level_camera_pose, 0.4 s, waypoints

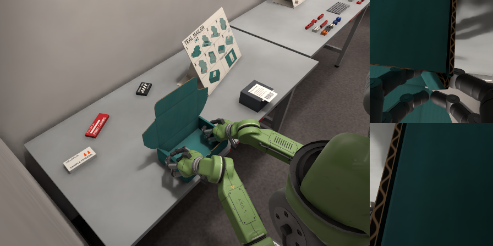R 81 861 758, -50 63 60, -73 7 -68, 4, tips 18 -10 146, 18 9 142, -18 8 143, -18 -11 146. L -64 812 568, -60 58 55, -64 7 -77, 16, tips 19 14 145, 18 -19 145, -18 -10 143, -18 7 142. Base. Camera 893, -2 73 68, 100 2 0
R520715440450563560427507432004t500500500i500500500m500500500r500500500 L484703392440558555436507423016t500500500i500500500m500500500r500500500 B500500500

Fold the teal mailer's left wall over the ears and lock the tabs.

R521717439447560560428506431000t500513494i499490496m500477485r499522489 L481705395438559552436501423016t499500500i500499501m500494502r500506503
